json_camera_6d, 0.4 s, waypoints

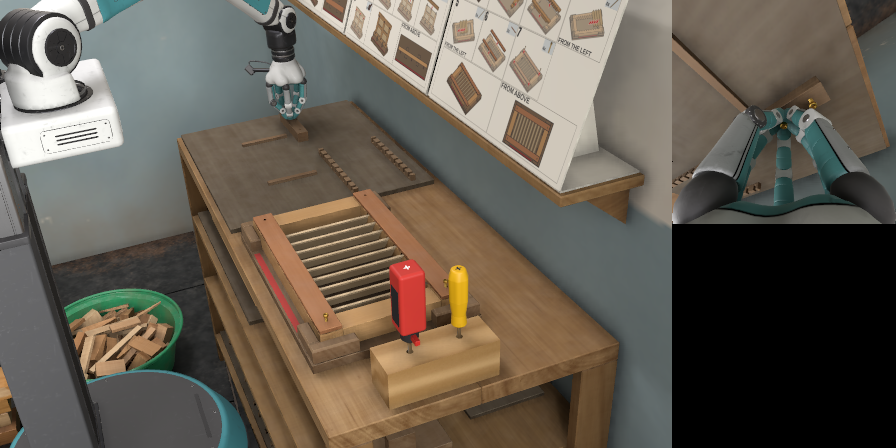R -121 -294 2168, 8 86 50, 94 -24 26, 2, tips 0 -9 147, 8 -2 147, 5 7 147, -5 7 147, -9 -2 147. Base. Camera 882, -8 -86 -50
{"arm": {"position": [-0.121, -0.294, 2.168], "rotation": [-0.345, -0.446, 0.826, 0.935, -0.240, 0.261], "gripper": 0.002, "thumb": [0.000, -0.009, 0.147], "index": [0.008, -0.002, 0.147], "middle": [0.005, 0.007, 0.147], "ring": [-0.005, 0.007, 0.147], "little": [-0.009, -0.002, 0.147]}, "base": [0.000, 0.000, 0.000]}

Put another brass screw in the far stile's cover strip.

{"arm": {"position": [-0.122, -0.309, 2.158], "rotation": [-0.347, -0.448, 0.824, 0.934, -0.241, 0.263], "gripper": 0.000, "thumb": [0.000, 0.001, 0.141], "index": [-0.007, 0.003, 0.136], "middle": [-0.003, -0.004, 0.137], "ring": [0.005, -0.007, 0.136], "little": [0.006, 0.002, 0.137]}, "base": [0.000, 0.000, 0.000]}
